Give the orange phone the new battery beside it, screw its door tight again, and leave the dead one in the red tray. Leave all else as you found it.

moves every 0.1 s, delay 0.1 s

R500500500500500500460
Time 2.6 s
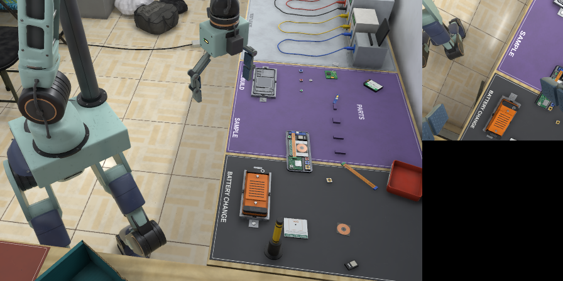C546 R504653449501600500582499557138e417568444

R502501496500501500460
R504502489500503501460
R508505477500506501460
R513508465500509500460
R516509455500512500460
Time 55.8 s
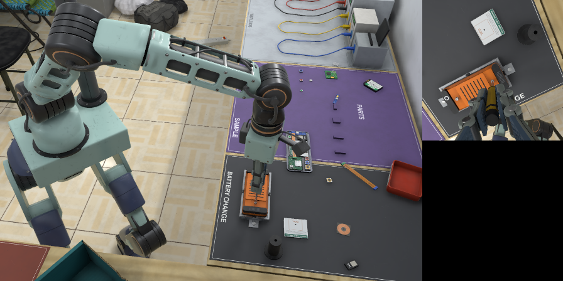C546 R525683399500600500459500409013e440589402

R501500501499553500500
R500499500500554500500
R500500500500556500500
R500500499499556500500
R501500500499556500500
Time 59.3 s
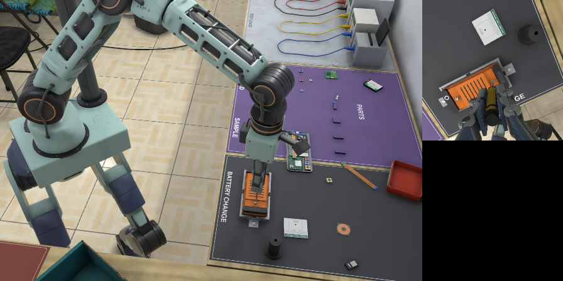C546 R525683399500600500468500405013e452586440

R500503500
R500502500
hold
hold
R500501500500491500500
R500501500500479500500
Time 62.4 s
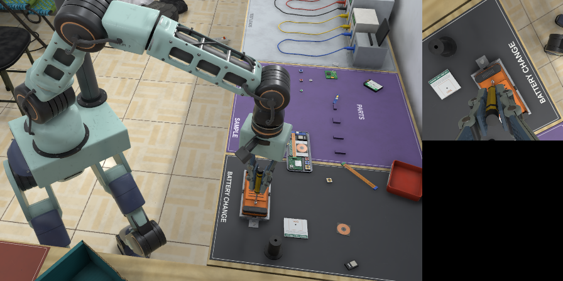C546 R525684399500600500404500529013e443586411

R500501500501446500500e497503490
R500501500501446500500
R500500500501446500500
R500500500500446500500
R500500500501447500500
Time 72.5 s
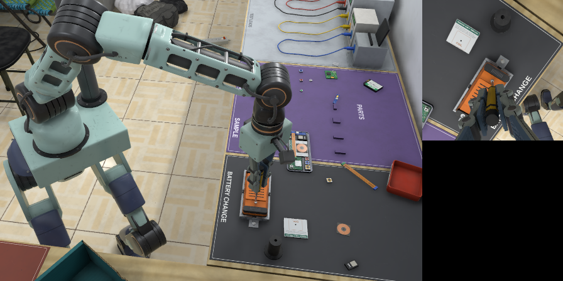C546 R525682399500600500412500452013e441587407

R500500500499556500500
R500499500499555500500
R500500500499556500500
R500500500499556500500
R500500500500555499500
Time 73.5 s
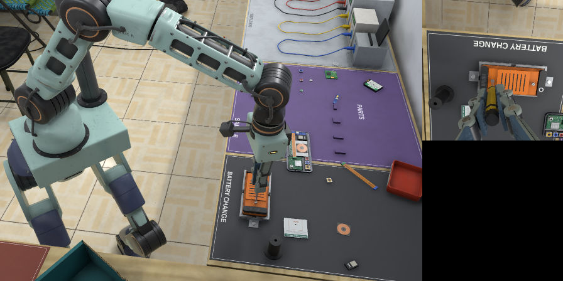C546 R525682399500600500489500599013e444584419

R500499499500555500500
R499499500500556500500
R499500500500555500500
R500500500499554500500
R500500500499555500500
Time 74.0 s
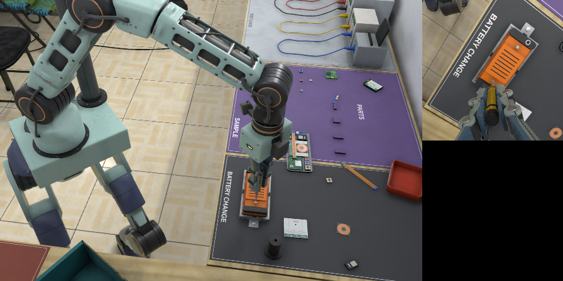C546 R525682399500600500580500560013e446584424

R500500500499556500500
R499500500500555500500
R499500500500555499500
R500500500499555500500
R500500500499555500500
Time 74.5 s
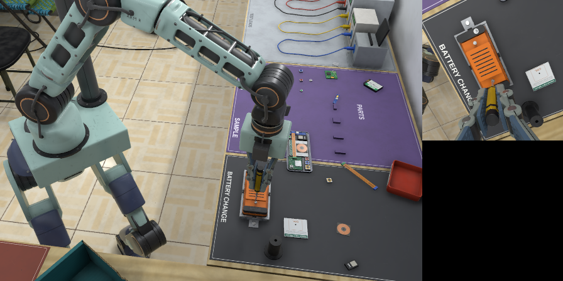C546 R525682398500600500593500462013e448584430

R500500501499556500500
R499500501499556500500
R500500501500555500500
R500500500500552500500
R500500500500543500500
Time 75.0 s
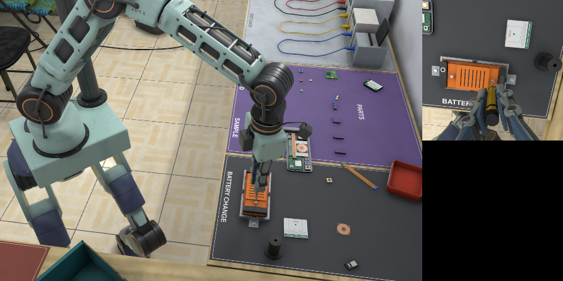C546 R525682399500600500515500401013e450585436

R500500500499529500500
R500500500499515500500
R500500500500505500500
hold
hold
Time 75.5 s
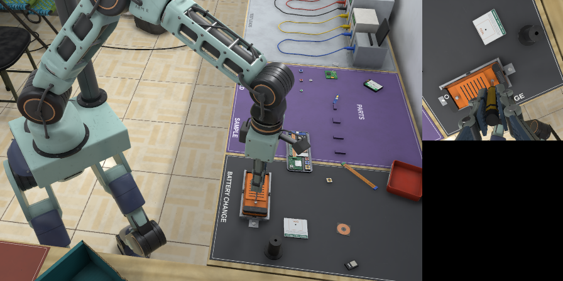C546 R525682399500600500469500405013e451586439

R500501500
R500503500
R500504500
R500503500
R500502500
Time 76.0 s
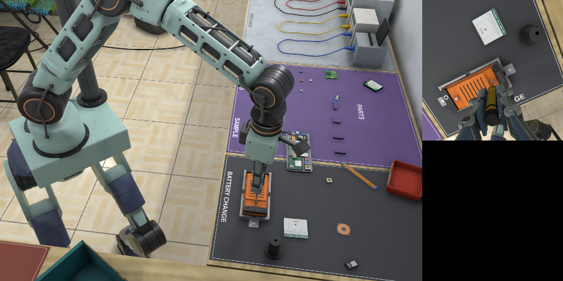C546 R525683399500600500469500405013e452586439

hold
hold
R500501500500490500500
R500501500500478500500
R500501500500464500500
R500501500501452500500
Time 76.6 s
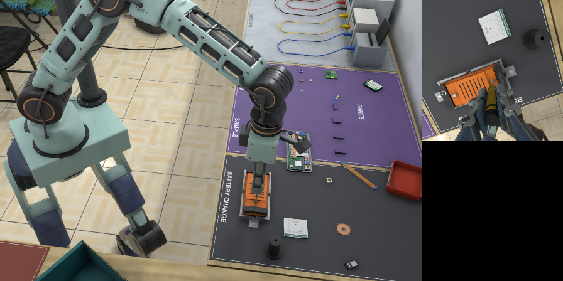C546 R525684399500600500490500400013e451586437

R500501499501445500500
R500501499501444500500
R500501499500444500500
R500501500500444500500
R501501500501445500500
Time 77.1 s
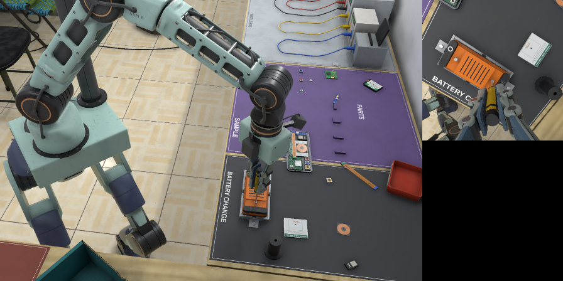C546 R525683399500600499579499439013e448584431

R501501500501445501500
R500501500501445501500
R500501500501445500500
R500501499501444500500
R500501500500445500500
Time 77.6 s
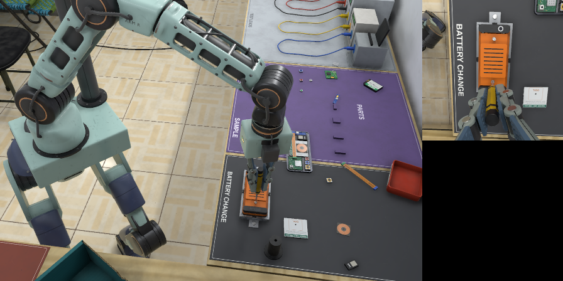C546 R525683399500600500593500537013e446584425

R500501500500445500500
R500501500501445500500
R500501500501445501500
R500501500501445501500
R500501500500444500500
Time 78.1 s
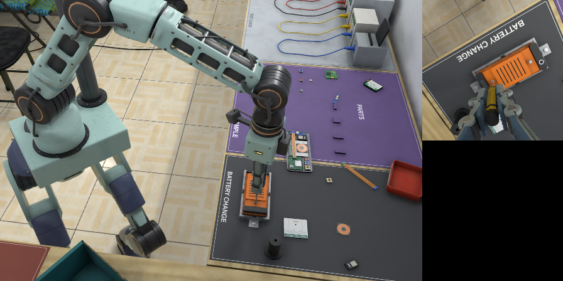C546 R525683399500600500526500596013e445584420

R500501500501444500500
R500501500501444500500
R500501500501445501500
R500501500500445500500
R500501500500444500500
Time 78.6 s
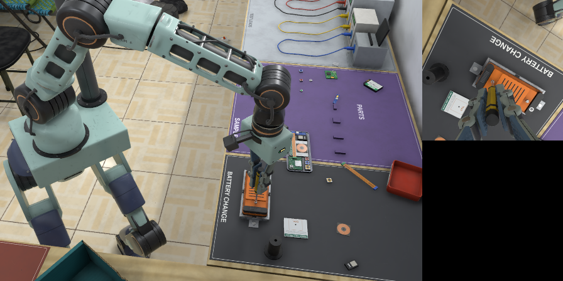C546 R525683399500600500423500564013e443586412

R500501500501444500500
R500500500501445500500
R500500500500445500500e497502491
R499500500500447500500
R499500501501459500500
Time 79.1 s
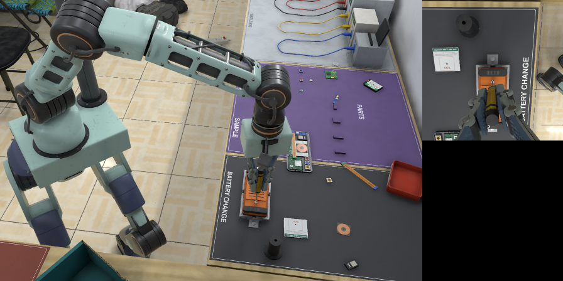C546 R525683399500600500403500476013e441587407

R500500500501471500500
R500500500500485500500
hold
hold
R500500500500500500500
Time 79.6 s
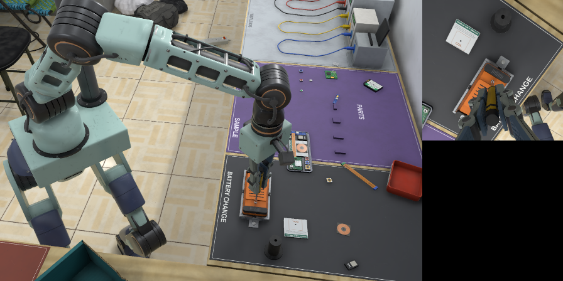C546 R525683399500600500424500435013e441588404

hold
R500499500
R500496500
R501491498500502500500
R504487490500509500500
R507484479500517500500
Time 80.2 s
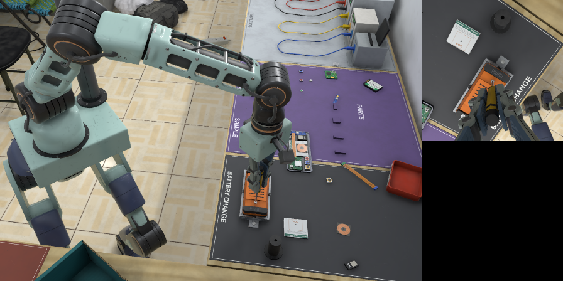C546 R525681398500600500422500437013e440588405

R510487465500528500500
R513491455500536500500
R514496451500539500500
R514499454499536500500
R511500467499527500500
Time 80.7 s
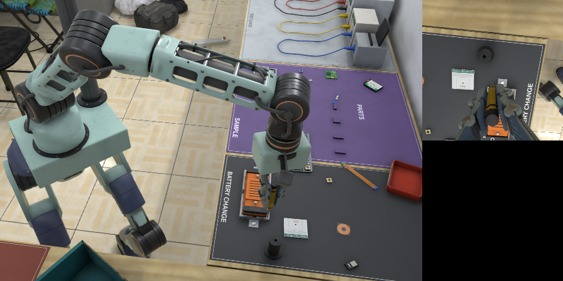C546 R531675377500600501400500491013e449598400

R506500480499517500500
R503500491499508500500
hold
hold
hold
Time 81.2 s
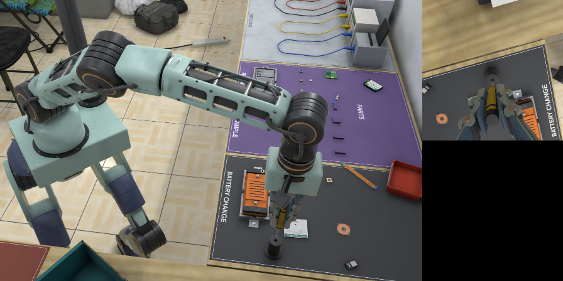C546 R534676369499600500401499513013e452602399

R500503500
R500507500
R500509500
R500508500
R500508500
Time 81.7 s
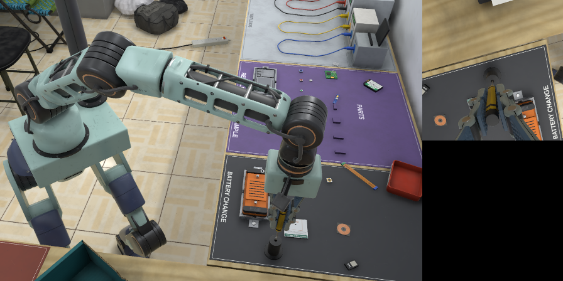C546 R534678369499600500401499513013e452602398

R500509500
R500513500
R500517500
R500518500
R500517500500500499500
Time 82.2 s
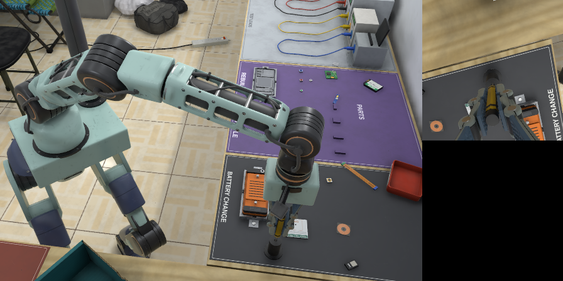C546 R534685369499600500401499513013e452603397

R500512500
R500506500
R500503500
hold
hold
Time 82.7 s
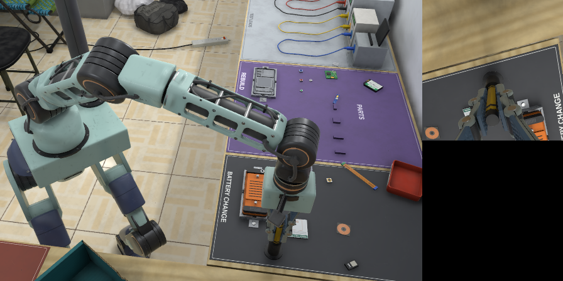C546 R534690369500600500401500513013e452603397

R500502500500500501521
hold
hold
hold
hold
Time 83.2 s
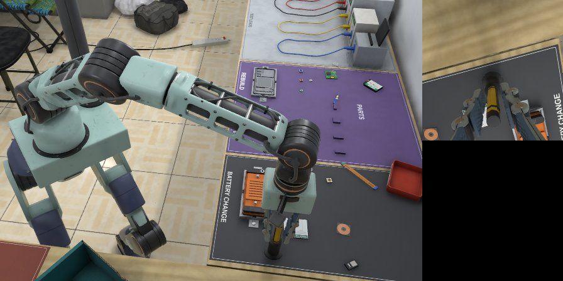C546 R534690369500600500401500513035e452604397

hold
R500495500
R500487500
R500473500
R500458501
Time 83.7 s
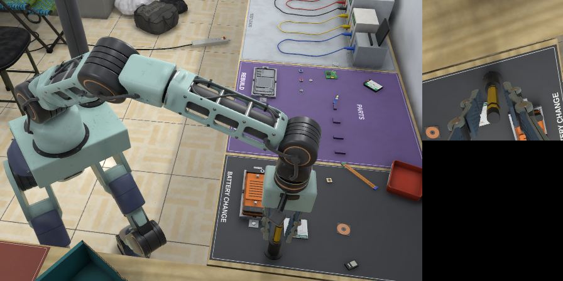C546 R534688369500600500401500513035e452603397

R499458508500500500531
R496474521
R493495534
R491512544
R491522550500500500500
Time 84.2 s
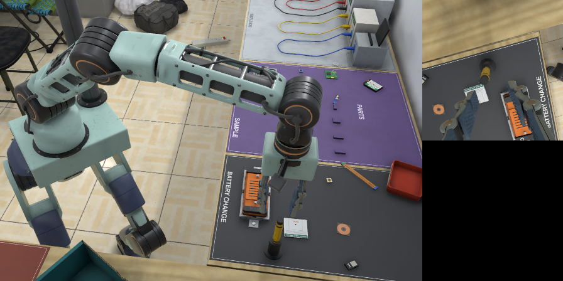C546 R532673380500600500401500513063e447593404

R491525550
R490525549
R490526547
R493524537
R497522520
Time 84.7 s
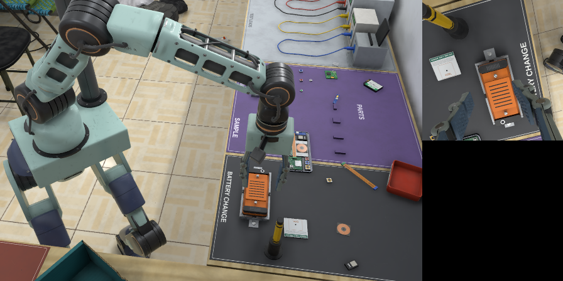C546 R527686404500600500401500513066e444587412

R499515506
R499507501
R500501500
hold
hold
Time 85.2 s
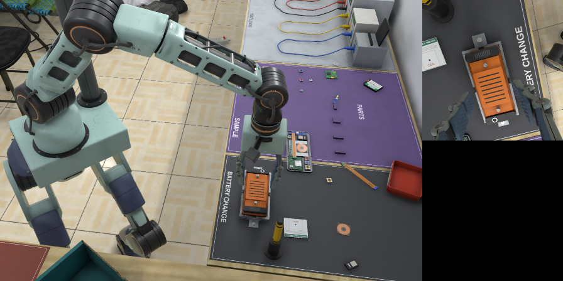C546 R526692409500600500401500513066e445588412

R500505500
R500510500
R500512500
R500512500
R500511500
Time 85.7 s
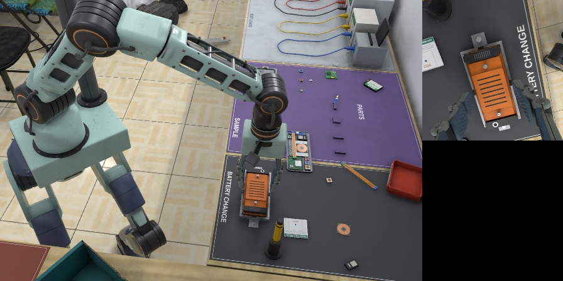C546 R526696409500600500401500513066e446589412

R500509500
hold
hold
R500500499500500500479
hold
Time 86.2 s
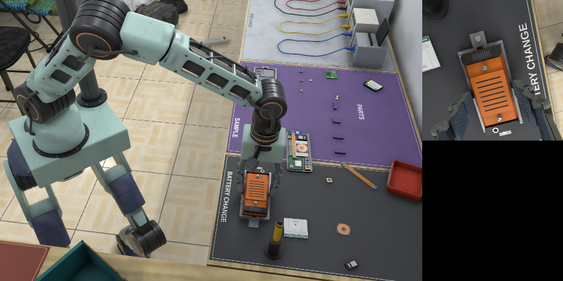C546 R526699409500600500401500513066e448590411

R500500500
hold
hold
hold
hold
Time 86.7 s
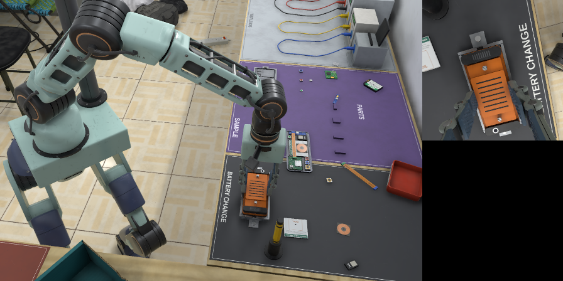C546 R526699409500600500401500513051e448590411

hold
R500498500
R500495500
R500494500
R500494500
hold
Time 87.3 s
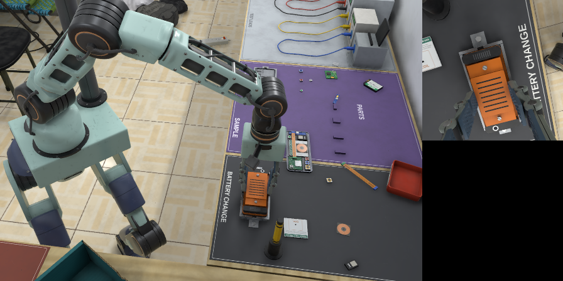C546 R526698409500600500401500513051e447589412

hold
R500500500
hold
R500499500
R501493500
R504487500
R517484500
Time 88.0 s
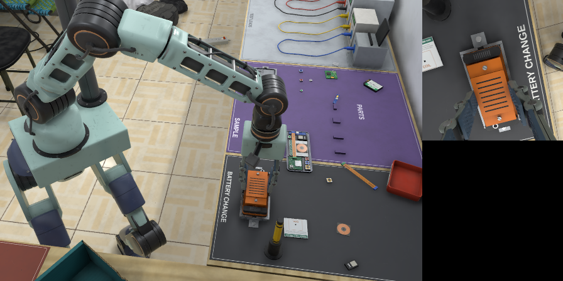C546 R526695409500600500401500513051e446589412

R532486500
R544492499
R549499498
R551505498
R546511499
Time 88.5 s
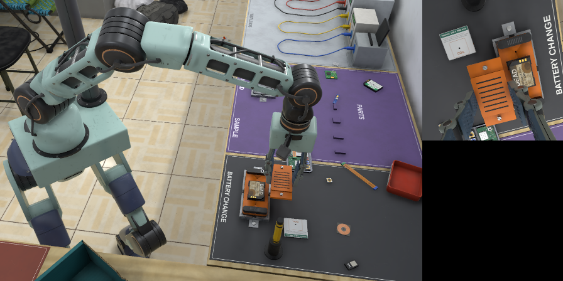C546 R544690409499600501401499513051e459600413

R530522500
R513531499
R503526499
R501516499
R500510500
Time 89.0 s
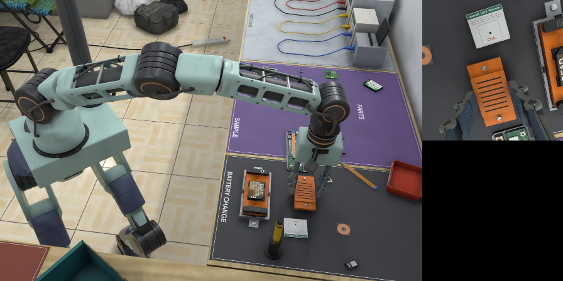C546 R557702409499600500401499513051e471617415

R500507500
R500504500
hold
hold
R500502500500500500511
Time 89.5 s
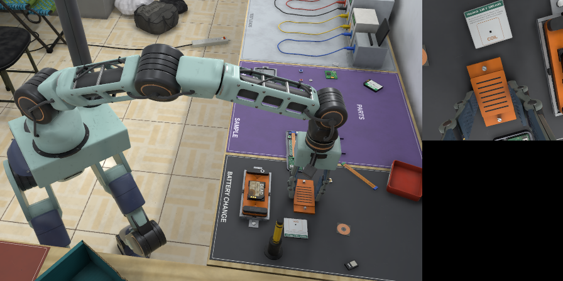C546 R557704409500600500401500513051e471618414

hold
hold
R500499500
R500496500
R500490500
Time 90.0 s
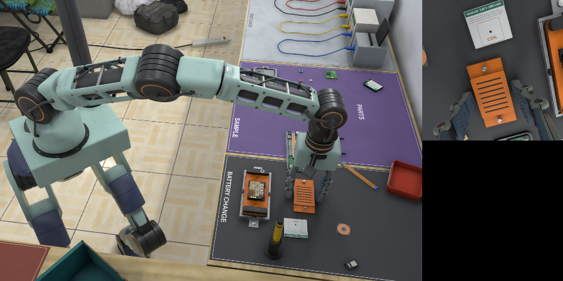C546 R557704409500600500401500513062e471618414

R498480500
R495468501
R485464500500500500492
R470469501
R458481500
